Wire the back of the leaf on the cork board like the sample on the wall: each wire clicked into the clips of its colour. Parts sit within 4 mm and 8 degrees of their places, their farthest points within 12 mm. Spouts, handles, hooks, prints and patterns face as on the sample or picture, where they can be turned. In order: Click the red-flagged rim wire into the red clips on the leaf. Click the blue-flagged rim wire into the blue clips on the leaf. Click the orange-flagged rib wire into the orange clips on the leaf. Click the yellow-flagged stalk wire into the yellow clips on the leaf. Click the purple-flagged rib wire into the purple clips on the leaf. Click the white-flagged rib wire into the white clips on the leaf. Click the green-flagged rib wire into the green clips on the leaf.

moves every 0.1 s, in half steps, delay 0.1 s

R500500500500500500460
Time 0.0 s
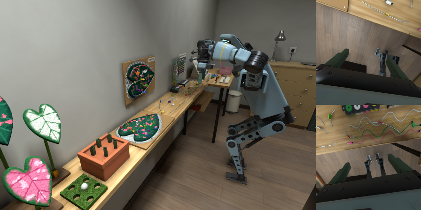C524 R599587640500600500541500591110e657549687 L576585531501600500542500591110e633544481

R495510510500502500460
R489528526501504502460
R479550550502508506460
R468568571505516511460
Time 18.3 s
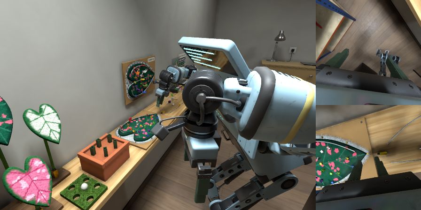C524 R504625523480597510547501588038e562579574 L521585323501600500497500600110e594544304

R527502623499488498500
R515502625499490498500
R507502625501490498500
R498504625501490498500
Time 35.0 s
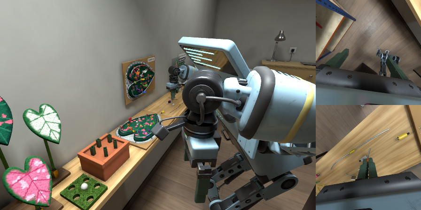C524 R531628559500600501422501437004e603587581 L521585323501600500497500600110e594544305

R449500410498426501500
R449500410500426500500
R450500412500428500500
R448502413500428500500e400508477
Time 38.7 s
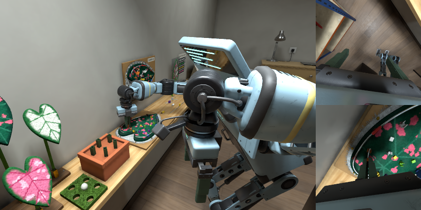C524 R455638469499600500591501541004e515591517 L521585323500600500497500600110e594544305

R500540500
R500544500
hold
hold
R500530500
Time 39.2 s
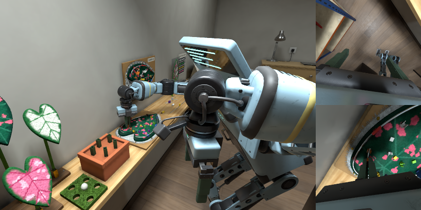C524 R455638469499600500591501541004e515592517 L522585323500600500497500600110e594544304

R500516500
R500506500
R499498498
R499496498
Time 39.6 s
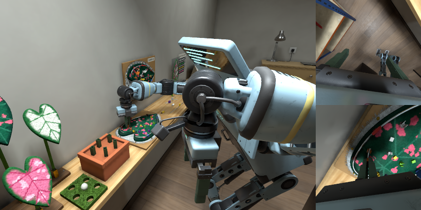C524 R455638469500600500591500541004e515591517 L521585323501600500497500600110e594544304

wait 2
R500498500500500500510
R500500500
hold
R500496500
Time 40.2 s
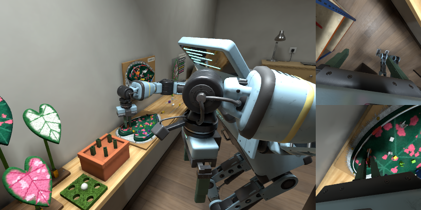C524 R455638469500600501591500541013e515591517 L521585323501600500497500600110e594544305

R502478499
R505460503498504501508
R520456511498516501500
R536462523500530500500
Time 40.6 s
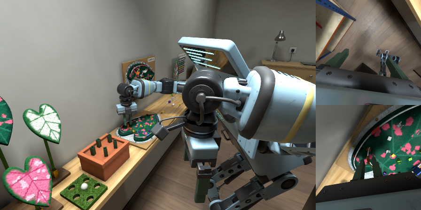C524 R455635469500600500591500541021e515589518 L521585323501600500497500600110e594544305

R549472534500548500500
R558482542499564498500
R563492544499570498500
R565498546499572498500
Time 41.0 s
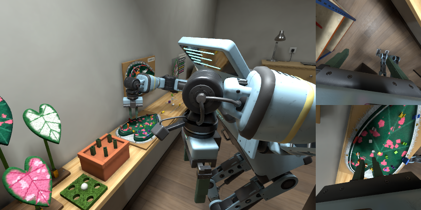C524 R466627476500600500600500507022e519587530 L521585323501600500497500600110e594544304

R563500546499572498500
R562500549499572498500
R562500549499572498500e543498563
R562502549499572498500e547498562
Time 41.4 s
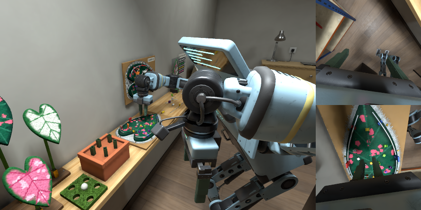C524 R480626486500600500589500454022e527589545 L521585323501600500497500600110e594544304

R560500549499572498500e547498555
R559500552499572498500
R559500552499570498500
R559502554501570498500
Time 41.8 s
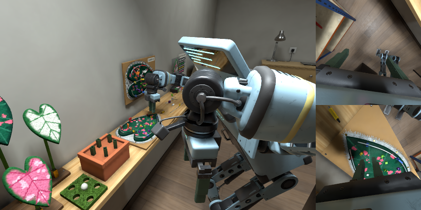C524 R493626497500600499552500415022e538588558 L521585323500600500497500600110e594543304

R555500555501572498500
R555500555499572498500
R554500557499572498500
R554500557500572500500
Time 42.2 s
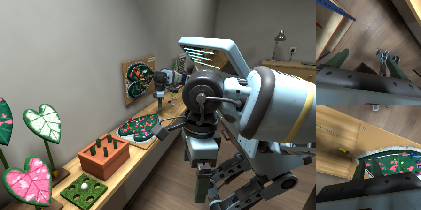C524 R506627509500600499501499400022e552589569 L521585323501600500497500600110e594543304

R552500558500570500500
R551500560499570498500
R549500561499572498500
R549502561501572498500
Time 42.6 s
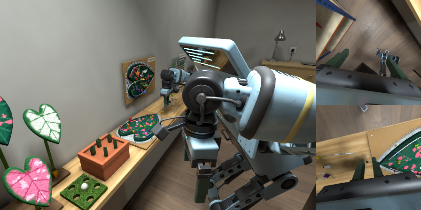C524 R517627522500600499449499414022e569590577 L521585323501600500497500600110e594543304

R549502561501570498500
R547500563499570498500
R545500564500572500500
R543500565500572500500e580506504
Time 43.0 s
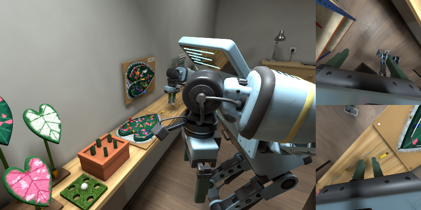C524 R528627536500600499412500453022e588590581 L521585323501600500497500600110e594543304

R542502567499570498500e577510499
R540504568499570498500
R540508568501570498500
R537514564502568499500
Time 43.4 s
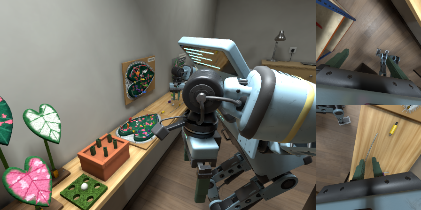C524 R536627548500600499400500499022e606591581 L521585323500600500497500600110e594543304

R531524558502556499500e555504488
R524534547500542500500
R515538529500524500500
R508534512500510500500
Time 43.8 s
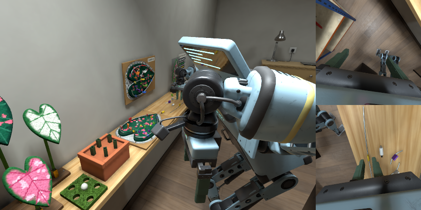C524 R544632563500600499412500547022e619591579 L521585323501600500497500600110e594543304

R501524502
R500514500
R500508500
R500504500
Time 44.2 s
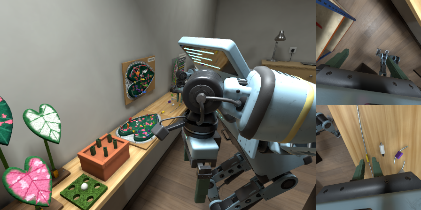C524 R545638564500600499414500551022e621591578 L521585323501600500497500600110e594543304

hold
hold
R502512499502500499500
R506522498
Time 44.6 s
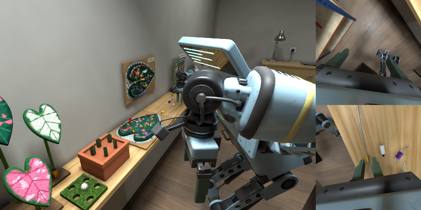C524 R545638564500600499414500551022e621591578 L521585323501600500497500600110e594543304

R504526499
R502524499
R500518500e500508500
R500510500
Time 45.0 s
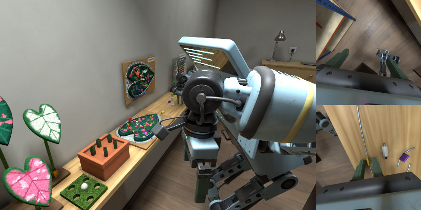C524 R546644564500600500414500551022e622590578 L521585323501600500497500600110e594543304

hold
hold
R500500500502500499478
hold
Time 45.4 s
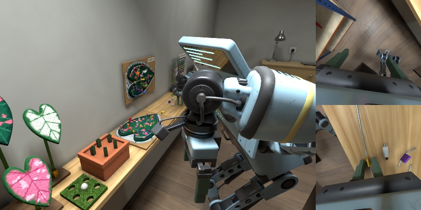C524 R546645564500600500414500551022e622591578 L521585323501600500497500600110e594543304

hold
hold
hold
hold
R500476500
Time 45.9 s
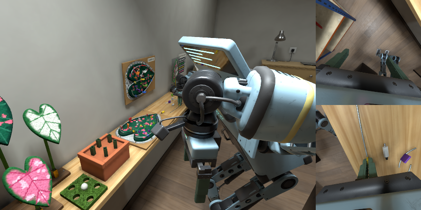C524 R546645564500600501414500551004e622591578 L521585323501600500497500600110e594543304

R499452498500498500500
R493438490500488500500
R484438480499476498500
R471450463499458498500e450504514
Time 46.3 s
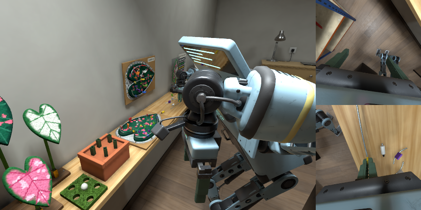C524 R545634563500600501411500546004e620591578 L521585323501600500497500600110e594543304

R460466447498442501500e435506514
R453478437498434501500
R451488431500430500500
R452496426500428500500
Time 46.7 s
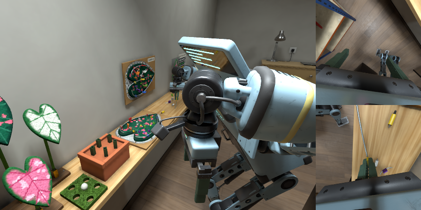C524 R537628553500600500400500510004e606591581 L521585323501600500497500600110e594543304

R452498426501430502500
R454500426499430502500
R454500426498430501500
R454500428500430500500
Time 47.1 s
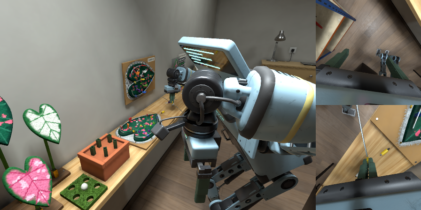C524 R525627535500600500413500451004e587590581 L521585323501600500497500600110e594543304

R452500428500428500500
R452500428500428500500e411494473
R452500426498430501500e413492467
R452498428499430502500e418492461
